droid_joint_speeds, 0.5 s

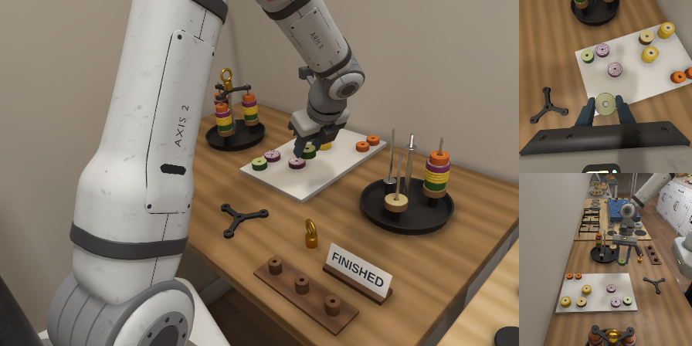R joints -23 26 111 47 39 80, 519 303 977, 3 51 -86, 100 -5 0, 37. Torso joints 500. Base. Camera 72 -319 1393, 39 76 -52, 85 -52 -11

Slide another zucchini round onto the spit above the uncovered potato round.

[0.44, -0.25, 0.02, -0.19, 0.15, 0.29, 0.69, 0.000, 0.000, 0.000, 0.000]
